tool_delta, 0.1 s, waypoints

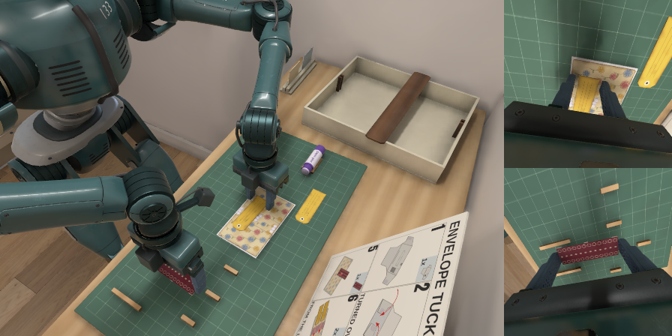R -130 586 293, 4 100 -1, 83 -4 -55, 96. L 21 642 493, 2 100 -2, 80 -3 -60, 42. Base. Camera 665, 0 74 67, 100 0 0

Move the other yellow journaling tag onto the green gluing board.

R500500500500500500495 L500500501501500499489 B500500500
